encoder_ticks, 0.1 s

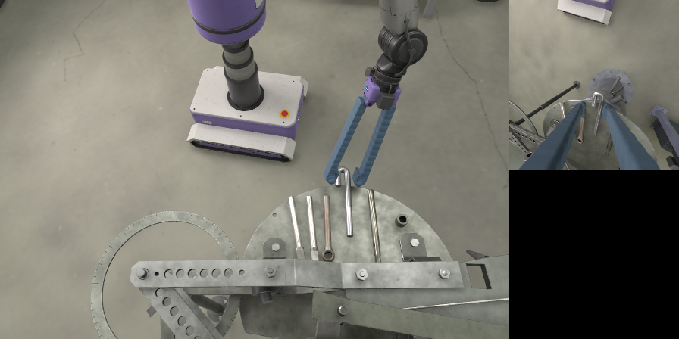R joints 38 56 99 -66 30 -84, 536 -635 838, -15 -46 -87, 94 20 -26, 58. Torso joints 273. Camera 476 -1116 1894, -18 39 -90, 97 23 -10
2484,2688,3177,1302,2387,1093,58,273

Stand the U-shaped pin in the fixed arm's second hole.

2479,2678,3239,1125,2363,1278,58,273
